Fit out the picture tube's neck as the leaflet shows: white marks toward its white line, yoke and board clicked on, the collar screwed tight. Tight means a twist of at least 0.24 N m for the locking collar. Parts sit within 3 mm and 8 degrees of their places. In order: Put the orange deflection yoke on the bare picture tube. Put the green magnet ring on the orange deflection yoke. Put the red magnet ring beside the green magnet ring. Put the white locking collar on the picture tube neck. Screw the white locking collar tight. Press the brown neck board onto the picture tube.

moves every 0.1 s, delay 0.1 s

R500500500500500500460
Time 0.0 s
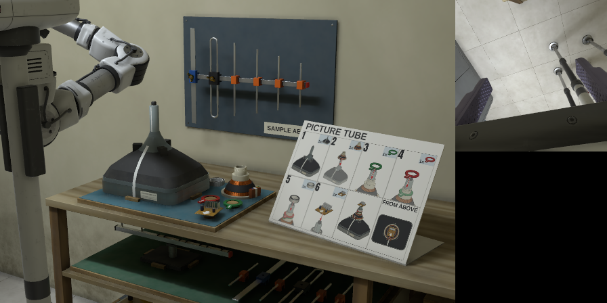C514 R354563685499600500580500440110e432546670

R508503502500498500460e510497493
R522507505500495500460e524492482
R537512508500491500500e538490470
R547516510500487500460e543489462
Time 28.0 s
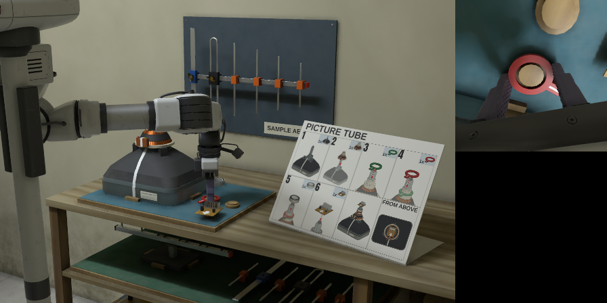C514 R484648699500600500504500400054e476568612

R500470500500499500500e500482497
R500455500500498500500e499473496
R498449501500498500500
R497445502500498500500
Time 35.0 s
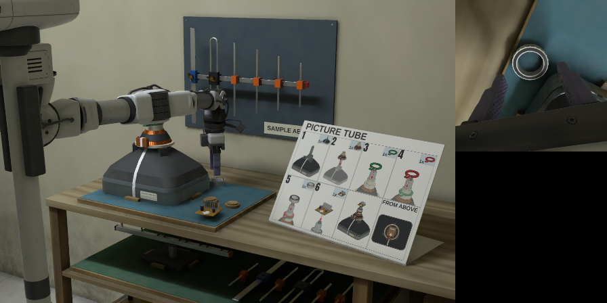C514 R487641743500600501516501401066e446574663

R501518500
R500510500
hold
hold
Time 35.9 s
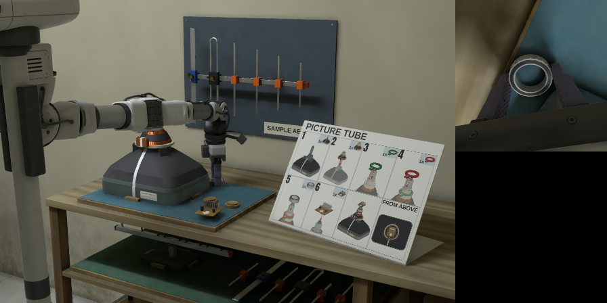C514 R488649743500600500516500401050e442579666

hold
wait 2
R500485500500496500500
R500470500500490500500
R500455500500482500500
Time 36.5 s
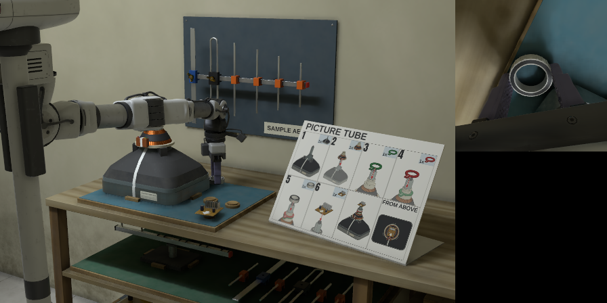C514 R488645743500600500520500402050e443578665

R498449500499474500500e510470494
R496445499499468500500e508466494
R495444498499465501500
R494445497499463501500
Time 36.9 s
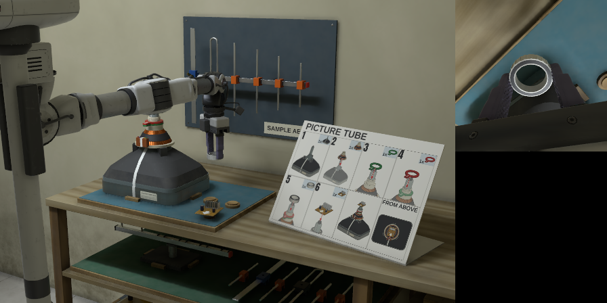C514 R486624743501600500555500417050e448566661

R491445497499461501500
R489446496500459501500
R487446495500459501500
R482449494499458501500e501472490
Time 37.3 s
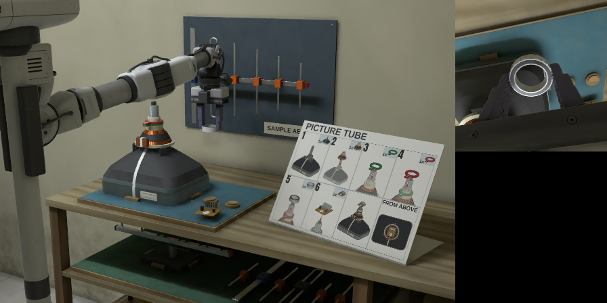C514 R483602742500600501591500460050e450555658

R476452492499458500500e503471488
R467459489499459500500e508474481
R460466486500460501500e512479478
R455474485500461501500e512483478
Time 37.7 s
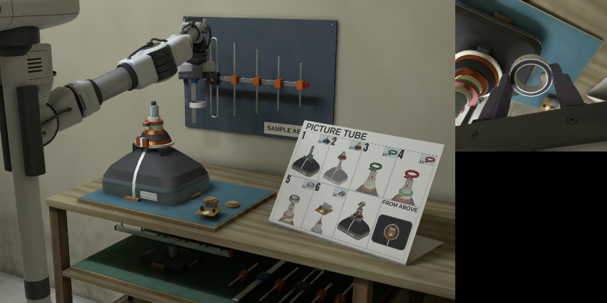C514 R471583738501600500598499517050e452543653

R451481483499463501500e510487480
R449488483499466501500e508490484
R451493483499470501500e506493487
R459497486500477501500
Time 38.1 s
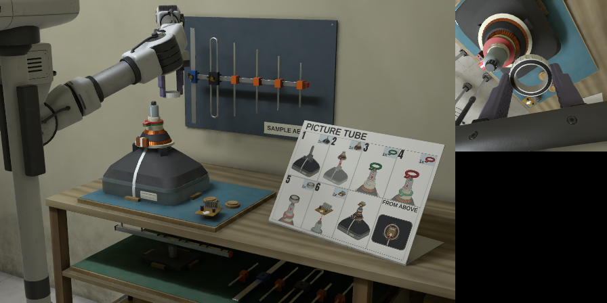C514 R451576731501600500577499564050e456537644

R469499490500484501500
R482500495500492501500
R493500498
hold
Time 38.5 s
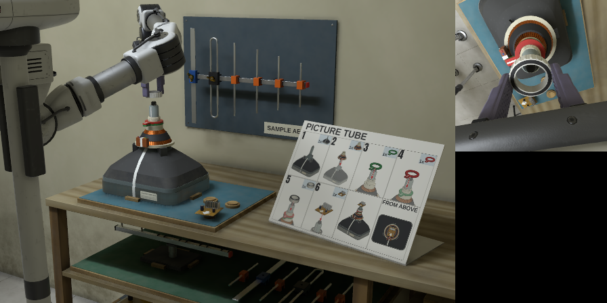C514 R440575727500600500563499578050e458536641

hold
R501512500
R501523500
R501530500e506511499
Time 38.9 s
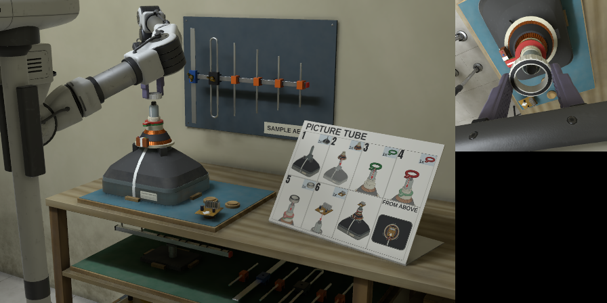C514 R441578727500600500563500577050e458537641

R501529500e505509499
R500524499
R500518500
R500513500
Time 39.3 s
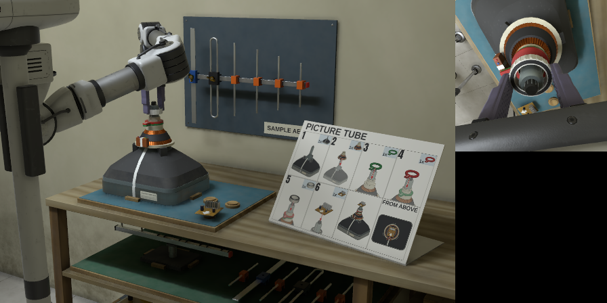C514 R441589727500600500563500577050e461542640

R500511500
hold
R500502500
hold
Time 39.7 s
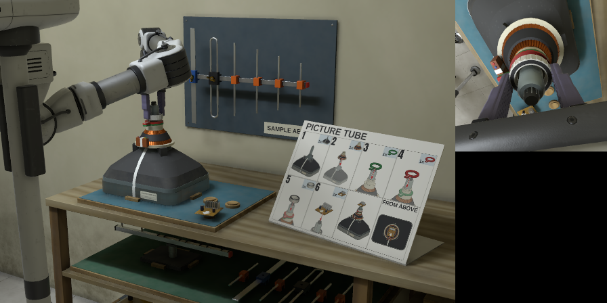C514 R441592727500600501563499577050e462544640

hold
R500502500500523500500e499496500
R500502500500547500500
R500502500500560500500e497490499
R500502500500562500500
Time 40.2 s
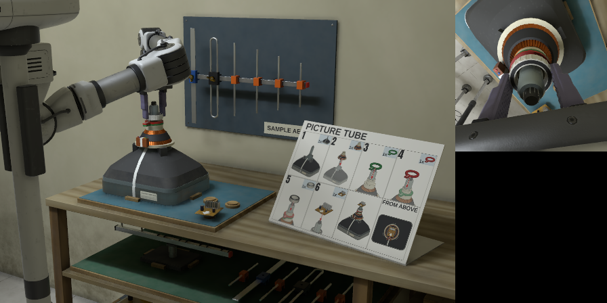C514 R441592727500600500584500555050e461543640

R500502500500562500500e496488498
R500502500501561500500
R500502500501561499500e500500500
R500502500501562499500
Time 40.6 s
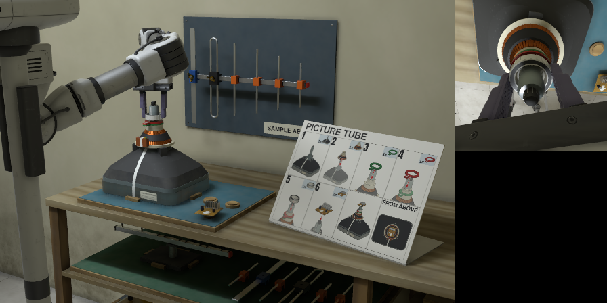C514 R441592727500600500596500472050e460538639

R500502500501562499500
R500502500501562499500e501501500
R500502500501561499500
R500502500501561499500
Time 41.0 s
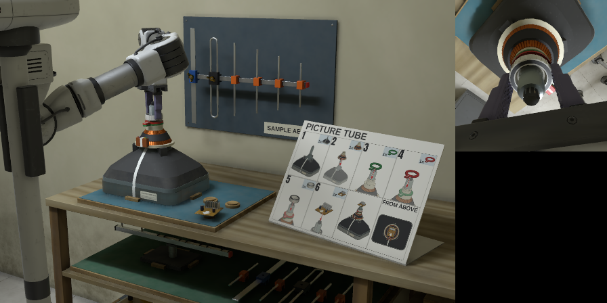C514 R441592727500600500541500409050e460539640

R500502500501562499500e500500500
R500502500501562499500
R500502500501561499500
R500502500501557499500e497489498
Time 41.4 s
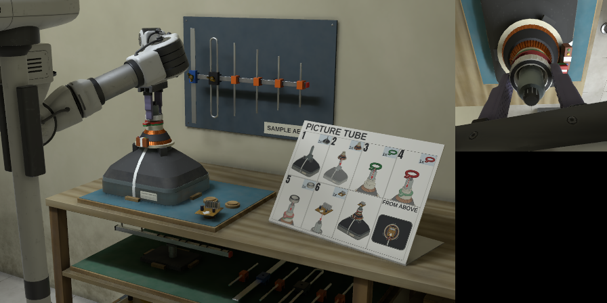C514 R441592728499600500457499410050e460539640

R500502500501538499500
R500502500500516498500
hold
hold
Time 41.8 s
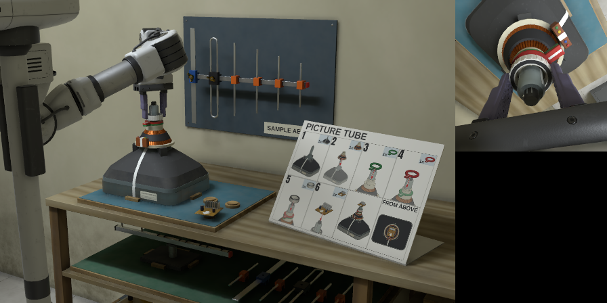C514 R441592728499600500416499445050e459536639

R500500500500500500500
hold
hold
hold
R500500500500500500510
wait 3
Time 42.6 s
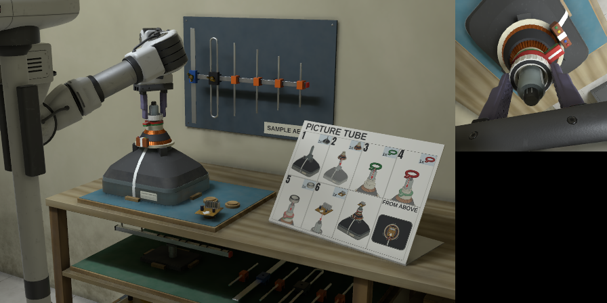C514 R441592728499600500416499445050e459536639

R500500500500498499500
R500501500500480499500
R500501500500456499500e503508501
R500502500500442500500
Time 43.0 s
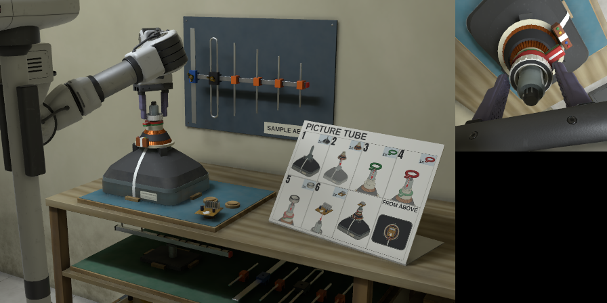C514 R441592728500600500422500437060e459537640

R500500500500438500500e504511501
R500501500499437501500
R500500500499437501500e502509502
R500500500499437500500
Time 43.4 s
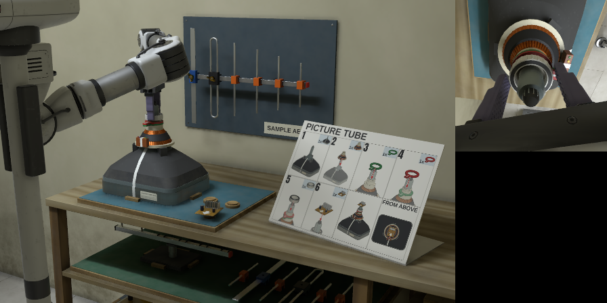C514 R441592728500600500496500400060e461542640

R500499500500437500500e502508501
R499500500500437500500
R500500500499437500500e501508503
R500501500499437500500
